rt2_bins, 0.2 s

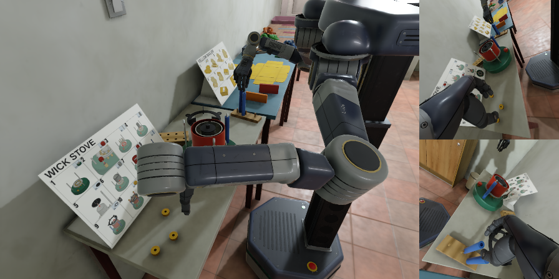R 332 -329 185, 0 0 -100, 37 93 0, 30, tips 15 24 124, 24 69 126, 7 69 125, -10 40 66, -21 39 60. L 404 491 264, 0 0 -100, -25 97 0, 39, tips 15 -20 124, 23 -73 126, 6 -74 126, -10 -40 65, -21 -39 60. Base. Camera 265 828 700, 18 -78 -59, -98 -20 -4

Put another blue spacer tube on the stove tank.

0 128 128 114 128 128 128 177 128 128 128 128 128 128 128 128 128 128 128 128 128 128 128 128 128 128 128 128 128 151 128 128 128 128 128 128 128 128 128 128 128 128 128 128 128 128 128 128
